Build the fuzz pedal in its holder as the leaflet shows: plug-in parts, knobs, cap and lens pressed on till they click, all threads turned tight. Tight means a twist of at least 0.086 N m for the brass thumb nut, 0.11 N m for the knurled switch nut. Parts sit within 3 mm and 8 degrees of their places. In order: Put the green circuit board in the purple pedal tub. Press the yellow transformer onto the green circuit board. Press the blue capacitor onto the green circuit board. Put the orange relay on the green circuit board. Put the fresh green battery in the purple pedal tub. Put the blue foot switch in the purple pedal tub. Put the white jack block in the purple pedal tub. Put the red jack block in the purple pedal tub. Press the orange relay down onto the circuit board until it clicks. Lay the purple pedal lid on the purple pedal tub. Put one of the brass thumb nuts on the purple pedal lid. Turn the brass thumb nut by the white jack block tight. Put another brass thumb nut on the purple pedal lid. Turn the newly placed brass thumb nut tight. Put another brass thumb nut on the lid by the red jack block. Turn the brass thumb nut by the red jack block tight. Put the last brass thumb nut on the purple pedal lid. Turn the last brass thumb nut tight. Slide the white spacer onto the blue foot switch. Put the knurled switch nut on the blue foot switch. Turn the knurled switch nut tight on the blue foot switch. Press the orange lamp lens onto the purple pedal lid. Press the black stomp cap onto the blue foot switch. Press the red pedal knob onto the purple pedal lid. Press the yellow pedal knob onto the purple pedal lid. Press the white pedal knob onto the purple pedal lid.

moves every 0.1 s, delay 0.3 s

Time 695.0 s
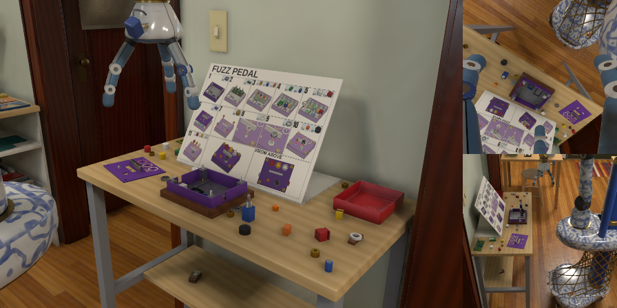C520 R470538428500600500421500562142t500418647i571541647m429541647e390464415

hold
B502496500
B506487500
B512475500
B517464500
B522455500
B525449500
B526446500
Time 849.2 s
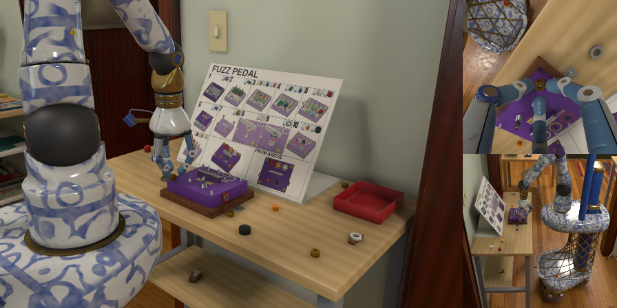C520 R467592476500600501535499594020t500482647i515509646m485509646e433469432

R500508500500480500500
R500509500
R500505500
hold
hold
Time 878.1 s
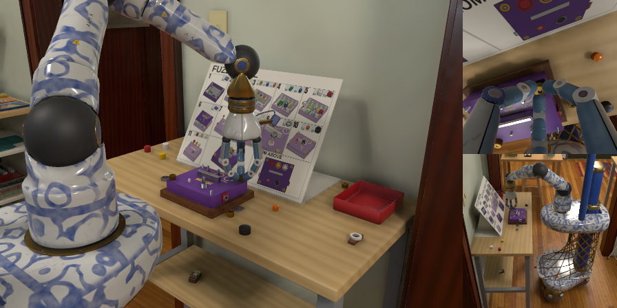C520 R506595475500600501489501401010t500487646i511506646m488506646e434494469

R500500499500545500500
R500500500500521500500
R500500499500505500500
Rt500506497i493496497m507497497
Rt500505498i495497498m506498498
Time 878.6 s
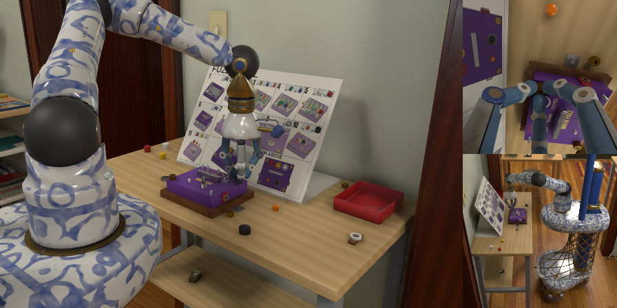C520 R506595475500600500410500457010t500487646i511506646m488506646e429504476

Rt500503499i497498499m503499499
R500499500t500501500i500500499m500499500
Rt500499500i500501500m499500500
Rt500499499i501501499
Rt500498499i502501499m498501499
Rt500497499m498501499
Rt500498500i502501500
Rt500498501i502501501
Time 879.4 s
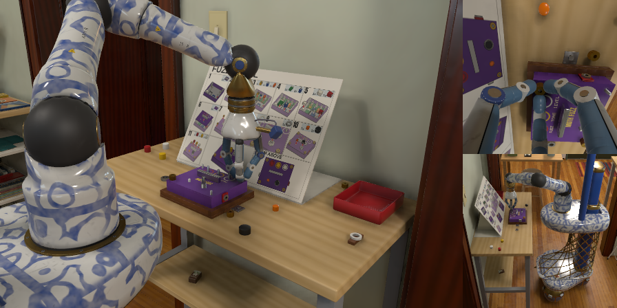C520 R506595475500600500408500461013t500486647i513507646m487507647e429504477

Rm499501501
R500499499t500499500i501501501
R500496499
R500493500
R500493500500487500500
R500497500500464500500
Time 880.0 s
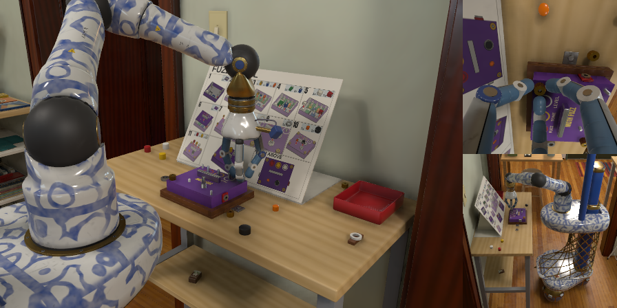C520 R506594474500600500408500461020t500482647i515509646m484509647e429504477

R500499500500448500500e507483489
R500499500500443500500
R500500500500442500500
R500500500500442500500
R500499500500442500500e509483484
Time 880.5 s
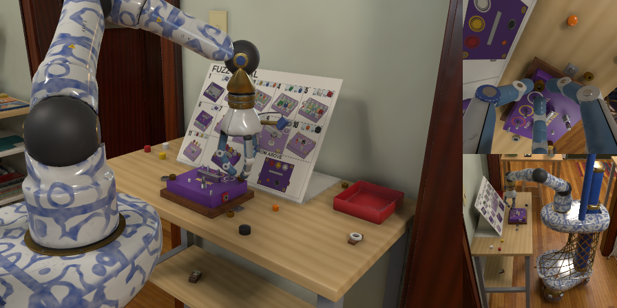C520 R506592474500600500443500418020t500482646i515509646m484509647e431498473

R500499500500442500500
R500500500500443500500
R500500500500443500500
R500499500500442500500
R500499500500442500500e512487484
